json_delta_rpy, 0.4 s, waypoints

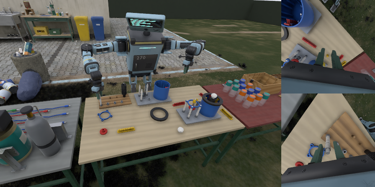R 446 -497 116, 0 1 -100, -86 52 0, 34. L 408 313 271, 0 0 -100, -51 86 0, 23. Base. Camera 1400 -396 833, -77 22 -59, 24 97 4

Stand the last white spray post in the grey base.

{"right": {"position": {"x": 0.0, "y": -0.1, "z": -0.3}, "rotation": {"roll": 0.0, "pitch": -0.1, "yaw": 0.0}, "grip": 0.10}, "left": {"position": {"x": 0.0, "y": 0.1, "z": 0.0}}}
